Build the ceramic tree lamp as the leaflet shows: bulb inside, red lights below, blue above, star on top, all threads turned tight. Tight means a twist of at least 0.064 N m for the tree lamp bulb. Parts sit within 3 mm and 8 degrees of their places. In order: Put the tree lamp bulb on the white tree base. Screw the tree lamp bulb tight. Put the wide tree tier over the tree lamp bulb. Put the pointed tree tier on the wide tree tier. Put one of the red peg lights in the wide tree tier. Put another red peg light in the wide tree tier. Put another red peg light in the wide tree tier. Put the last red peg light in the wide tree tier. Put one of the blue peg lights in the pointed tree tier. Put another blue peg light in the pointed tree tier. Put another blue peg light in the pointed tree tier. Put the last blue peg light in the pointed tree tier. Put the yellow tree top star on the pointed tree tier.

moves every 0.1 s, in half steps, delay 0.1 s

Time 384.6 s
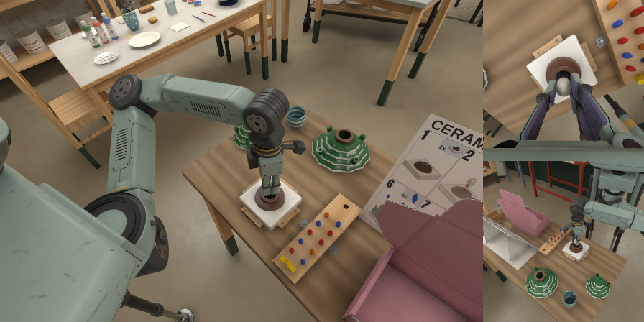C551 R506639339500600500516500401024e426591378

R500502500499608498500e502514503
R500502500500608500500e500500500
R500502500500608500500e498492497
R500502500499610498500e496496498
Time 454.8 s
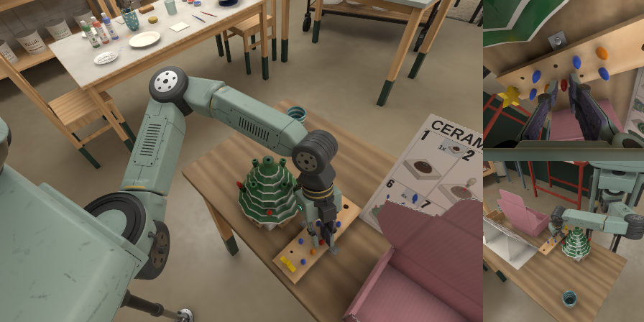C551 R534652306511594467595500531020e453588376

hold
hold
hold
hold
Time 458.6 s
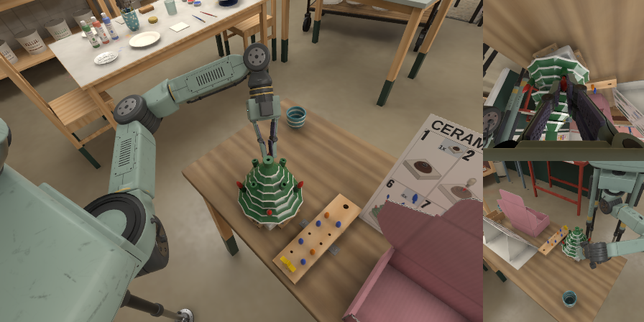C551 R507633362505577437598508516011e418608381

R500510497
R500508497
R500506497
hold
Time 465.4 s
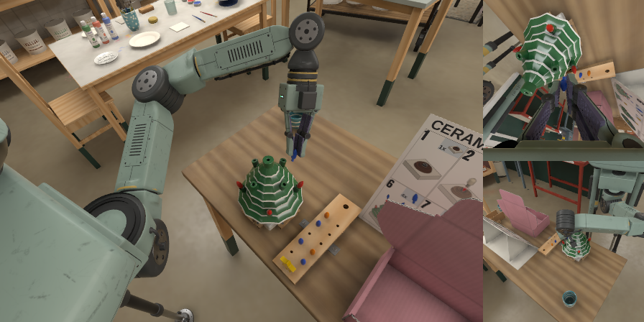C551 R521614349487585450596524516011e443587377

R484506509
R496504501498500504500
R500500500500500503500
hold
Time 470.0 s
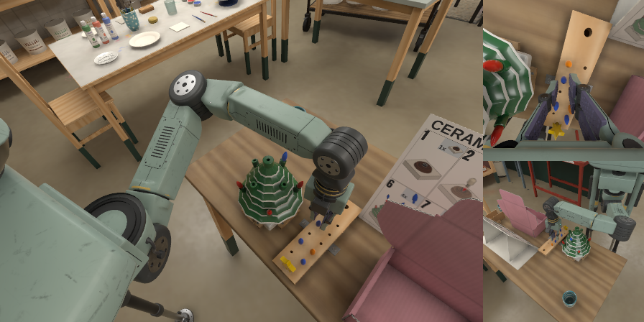C551 R535647317500600500583500444019e465590374

R500528500
R500522500
R500516500
hold
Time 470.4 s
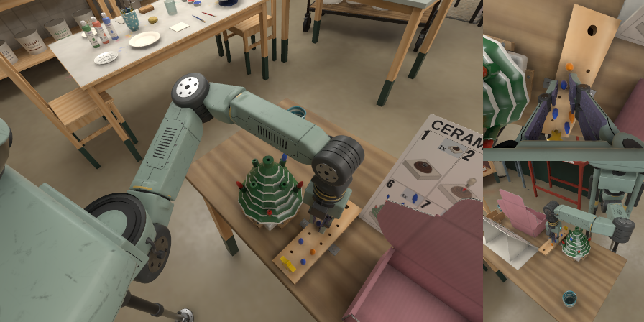C551 R535652318500600500583500444019e465592374

hold
R500500500
R500500500500500500490
R500502500
hold
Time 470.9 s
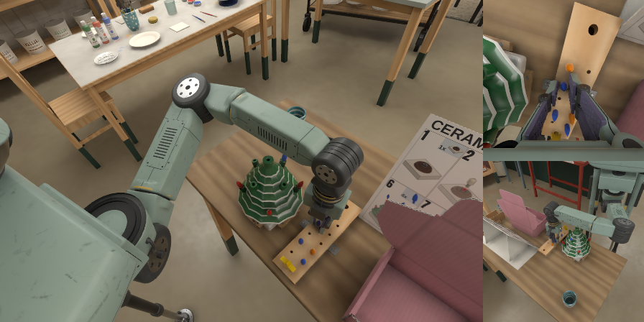C551 R535653317500600500583500444019e465593374

hold
hold
hold
R500500500500500500497
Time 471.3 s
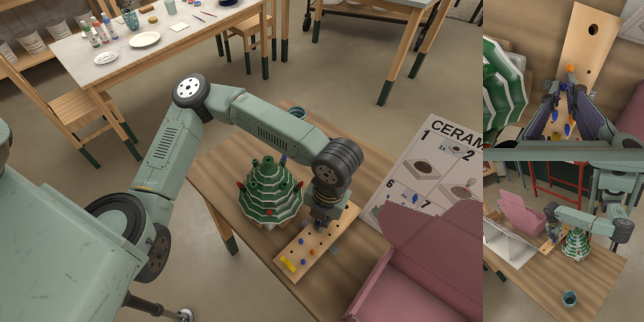C551 R535653317500600500583500444011e465593374

hold
hold
hold
hold
R500494500
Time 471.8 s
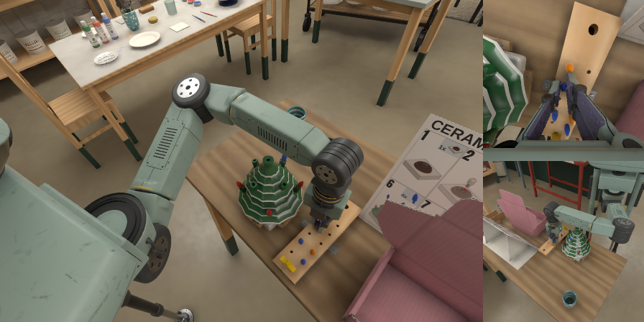C551 R535653317500600500583500444011e465593374

R500486500
R500472500
R500462503499502498500
R497450507498510497500
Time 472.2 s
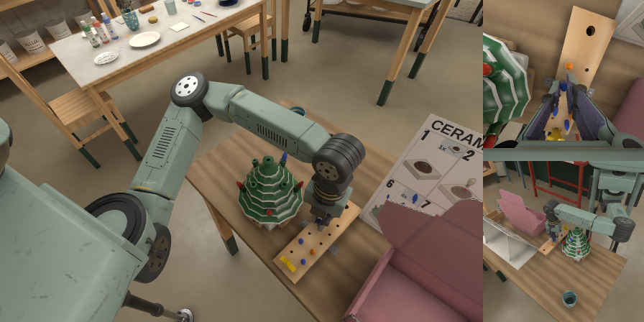C551 R535650317500600500583500444011e465591374

R498436514497518492500
R493422527496524491500e464496511
R487412541495526489500
R484410550493524490500
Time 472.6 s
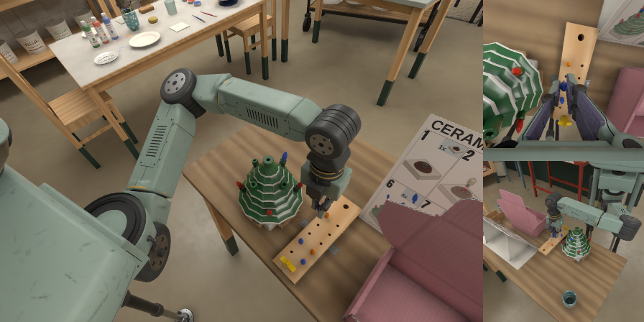C551 R534635321506600497574494433011e460589375

R480410554494524492500
R469414556496524491500
R460422558496524491500
R450430560496524491500e426490503
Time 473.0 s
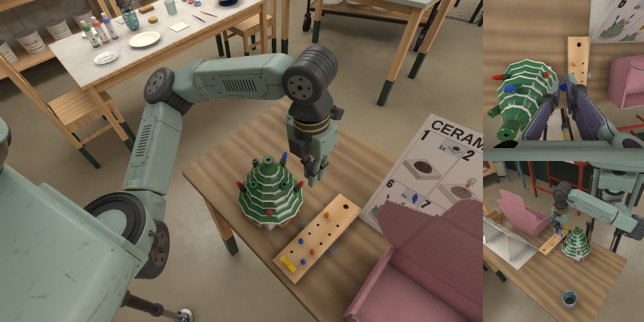C551 R529617332512599492561486422011e449588377

R441438562496524491500e421494503
R430448560496524491500e411498499
R423464557494524492500e403502495
R414490549494524492500e389506489
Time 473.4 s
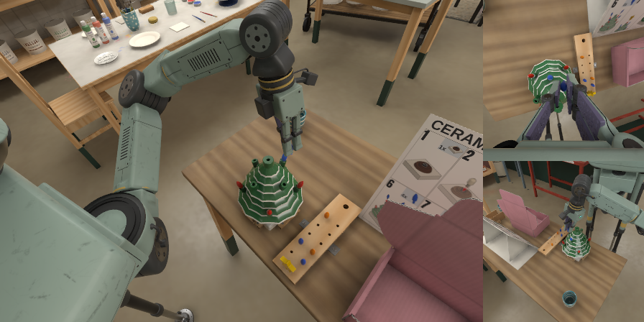C551 R516605345517598486545480413011e432588378

R410514539496524491500e382516483
R420536523496524491500e395532484
R434548510494524492500e411536482
R460548502494524492500e438530485
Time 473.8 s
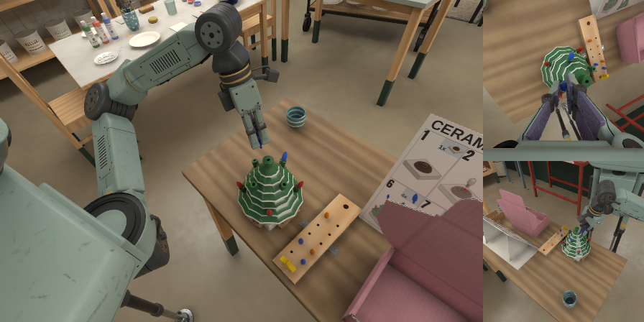C551 R499608352521596480528474408011e409592375

R480540497495524493500e468530496
R495524496497516495500
R502510499499506498500
hold
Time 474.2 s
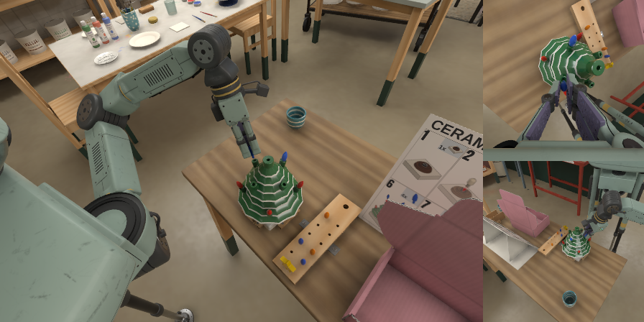C551 R495615351522594474514470406011e401598374

R500498500
hold
hold
R502506499
R503514498498500501500
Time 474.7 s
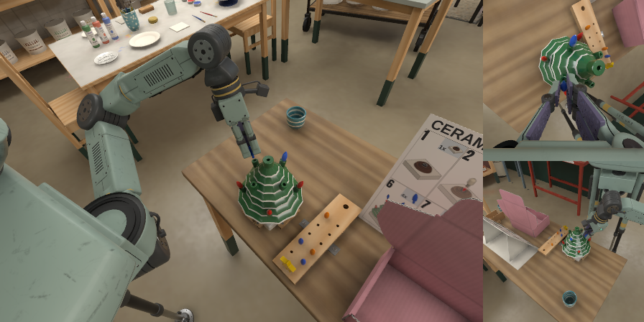C551 R495615352522594474514471406011e401598374

R504516495
R504514495
R502512496
R502510499
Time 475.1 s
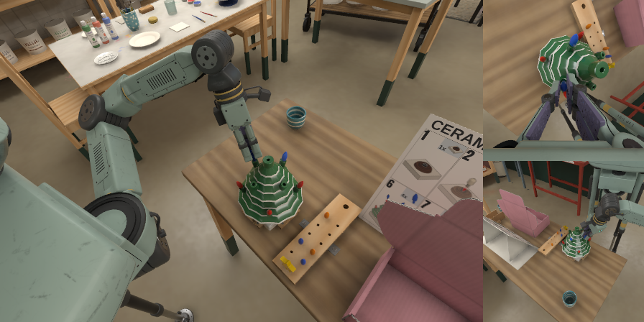C551 R496618351522594473514470406011e401599374

R502508499
R502506499
hold
hold
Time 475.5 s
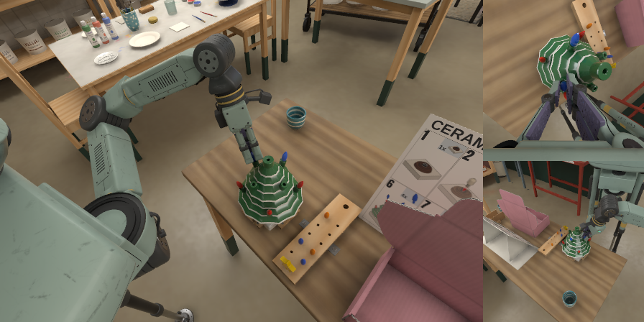C551 R496620350522594473514470406011e401600375

R500502500500500500505
hold
hold
hold
R500498500
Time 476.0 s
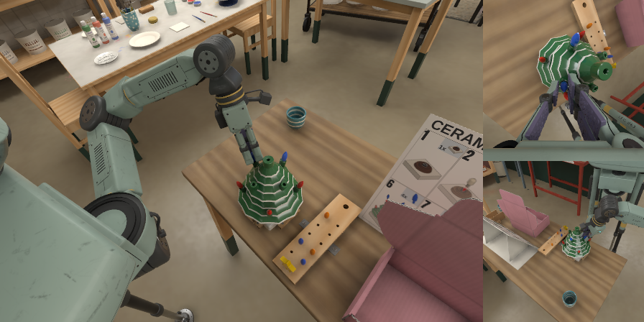C551 R496620350522594473514470406016e401600375

R498494501
R497486502
R493472507
R493458510502502499503
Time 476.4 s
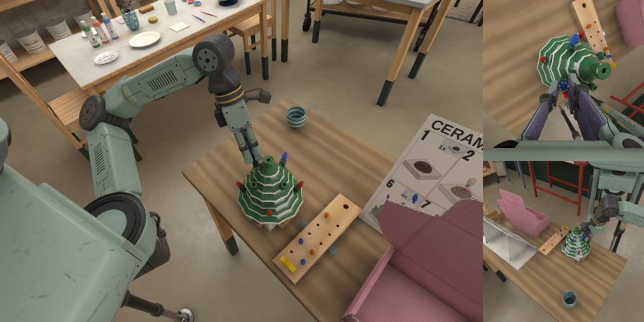C551 R496619351522594473514470406016e401600374

R502442503502514496500
R519434489505528494500
R547438466506534491500
R567450445506534491500
